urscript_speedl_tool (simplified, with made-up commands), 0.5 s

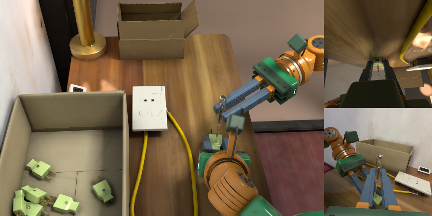R 118 539 464, -84 15 -53, -53 0 85, 12. L 113 626 459, 4 58 81, -100 -1 6, 25. Camera 642, 1 75 66, 100 -1 0

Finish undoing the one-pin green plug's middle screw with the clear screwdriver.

right: speedl(in_tool([0.000, 0.005, -0.001, 0.55, 0.01, -0.08]), a=5)
right: rq_move(254)
left: speedl(in_tool([0.000, 0.000, 0.000, 0.00, 0.00, 0.00]), a=5)
left: rq_move(255)
